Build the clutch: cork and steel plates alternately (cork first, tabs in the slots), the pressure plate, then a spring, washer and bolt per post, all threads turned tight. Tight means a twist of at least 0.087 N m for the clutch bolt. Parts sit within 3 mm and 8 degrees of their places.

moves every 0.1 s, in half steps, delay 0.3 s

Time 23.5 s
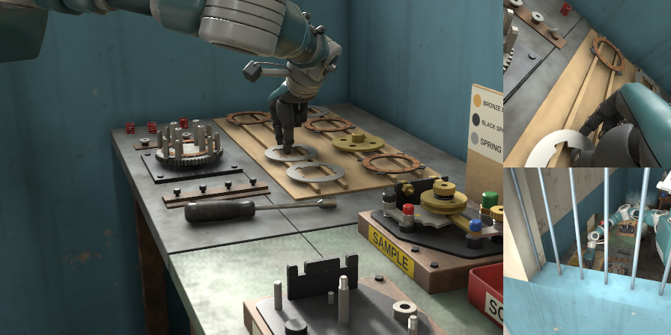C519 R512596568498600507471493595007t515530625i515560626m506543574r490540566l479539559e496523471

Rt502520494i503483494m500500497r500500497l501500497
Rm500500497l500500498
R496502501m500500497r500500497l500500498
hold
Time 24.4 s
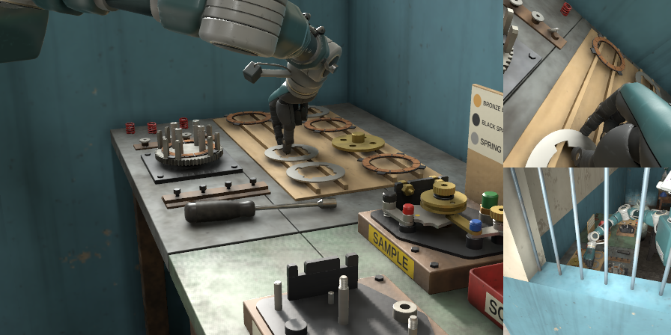C519 R512596569498600507470493595005t515531625i516560626m507544566r490541558l479540552e496523471

R465424499
R438424499501500501500m500501499r500501499l500501499
R417432497503500500500
R405442496503500500500
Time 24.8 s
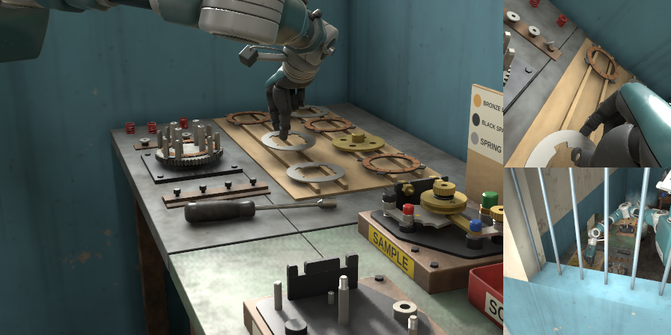C519 R508585569498600507470493595006t515531625i516559626m507544563r490542556l478541551e495517468

R398458497
R394476498501500501500
R394490498e494492487
R395498497501500501500
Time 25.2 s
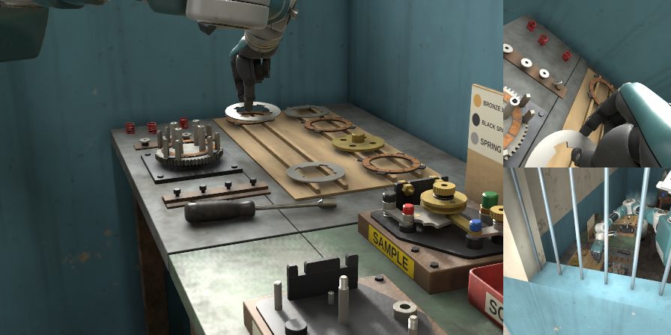C519 R489573568498600509471491595006t515531625i516559626m507545563r490542556l478542551e492513462

R414508497501500501500
R445522498
R473524500
R489514502
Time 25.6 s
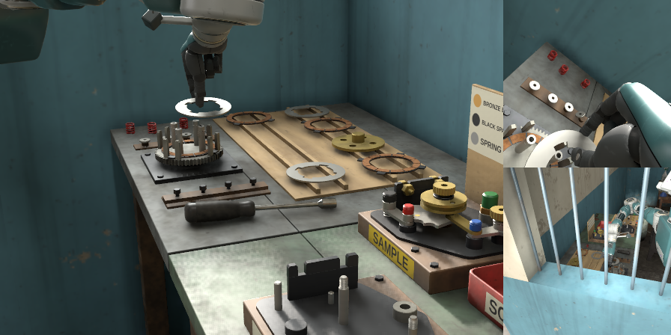C519 R469572567498599510471490595006t515531625i516559626m507545563r490542556l478542551e491513461

hold
hold
hold
R499504499501502499500
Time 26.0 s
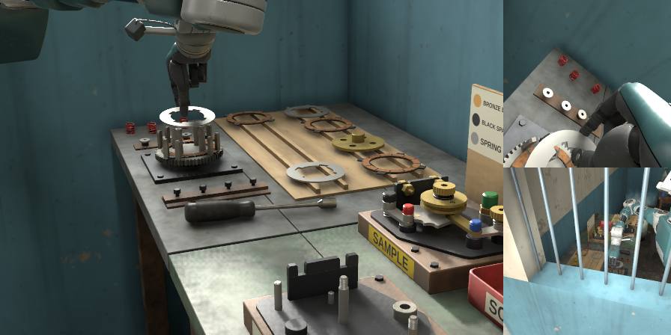C519 R466576567497599510471489595006t515531625i516559626m507545563r490542556l478542551e492515462

R499510499502504496500
R496512498
R496512501
R499514501
R499514501t504520494r500501500
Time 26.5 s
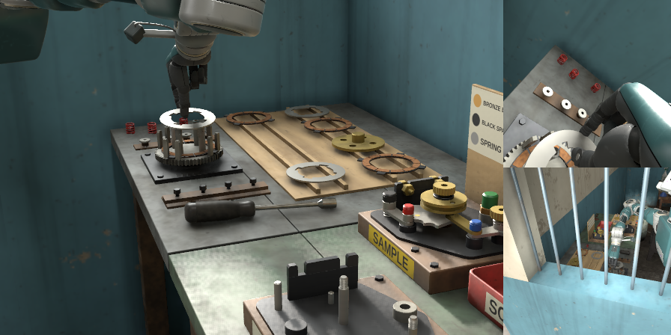C519 R466577567499599511472489595006t515531625i516559626m507545563r490542556l478542551e491516461

R497512500
R496512501
hold
hold
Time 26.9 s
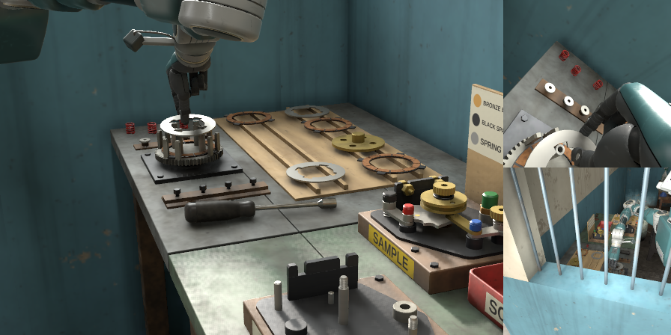C519 R466580567499599511472489595006t516531625i516559626m507545563r490543556l478542551e491517461

hold
R497510500499500499500
R497520503496500498500
R497526503493502498500
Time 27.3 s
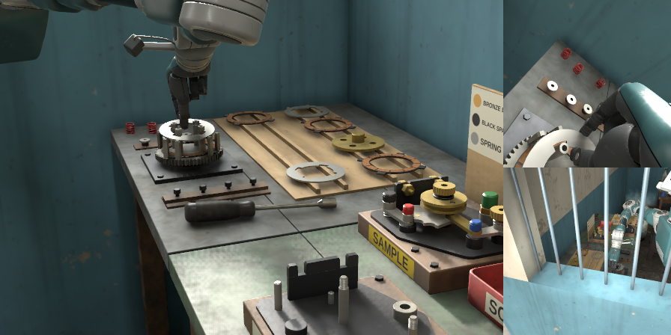C519 R466582567499599511472489595006t516531625i516559625m507545563r490543556l478542551e491517462

R497526503493502498500t502520493
R496524501495500497500
R496522501495500497500
R497512503
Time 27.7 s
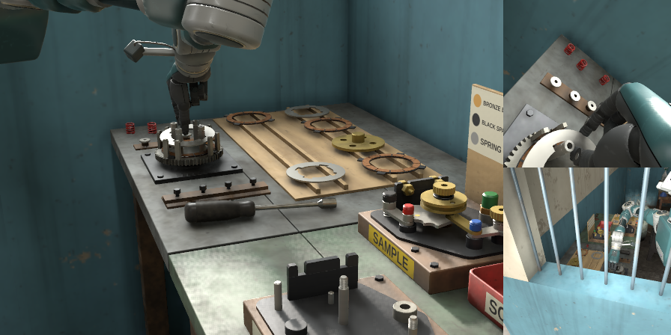C519 R466586567500600508473493596006t516531625i516559625m507545563r490543556l478542551e493519464

hold
hold
hold
R497500500t501510497i501491497
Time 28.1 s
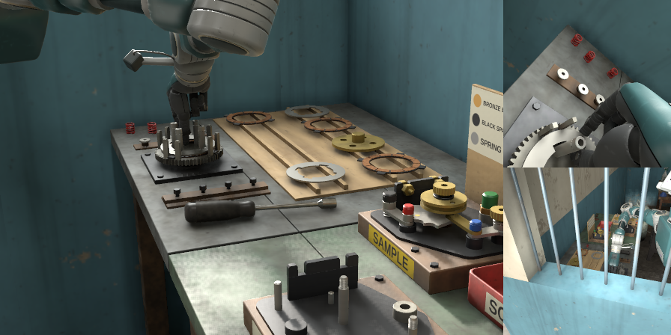C519 R466590567501600505473496596006t516531625i516559625m507545563r490543556l478542551e494521466

Rt499500500i500499500
Rt500499500i500501500
Rt500499500i500502500
Rt501499500i500502500
